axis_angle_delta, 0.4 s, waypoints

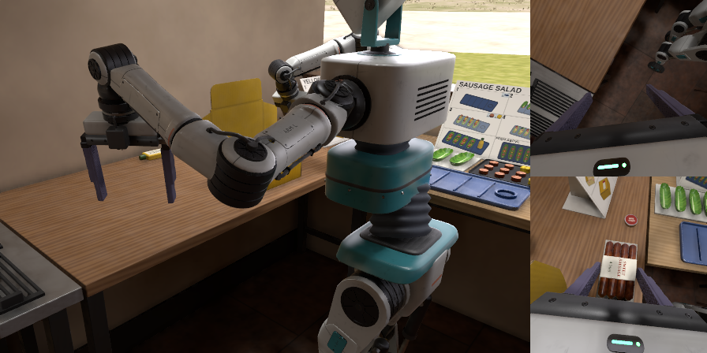R 468 -268 141, 0 -55 -84, -100 0 0, 84. L 286 534 203, 11 -14 -98, -79 -61 0, 128. Base. Camera -442 981 550, 62 -70 -36, -75 -66 0

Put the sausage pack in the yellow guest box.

right position: 1.1 15.7 -0.9; rotation: -0.01 0.01 -1.00 2.6; gripper: 7.5
left position: 0.0 0.0 0.0; rotation: -0.98 0.15 -0.13 0.1; gripper: 12.8
